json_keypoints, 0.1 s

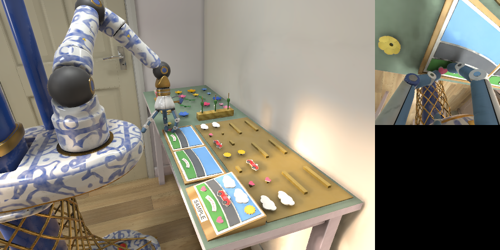R 346 218 17, -4 -25 -97, -11 -96 25, 79, tips 0 -1 143, 25 15 147, -97 56 127. Base. Camera 191 -660 470, 25 86 -44, 96 -29 -3
{"arm": {"points": [350.7, 247.2, 133.0, 351.0, 265.5, 4.4, 340.6, 170.0, 29.1], "thumb": [0.0, -1.3, 143.5], "index": [25.3, 15.0, 146.9], "middle": [-97.2, 55.9, 127.1]}, "base": [0.0, 0.0, 0.000]}

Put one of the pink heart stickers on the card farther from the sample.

{"arm": {"points": [350.6, 247.2, 133.1, 351.0, 265.4, 4.6, 340.6, 170.3, 29.1], "thumb": [0.0, -1.2, 142.9], "index": [26.3, 15.0, 146.9], "middle": [-96.9, 56.2, 127.3]}, "base": [-0.1, -0.1, 0.000]}
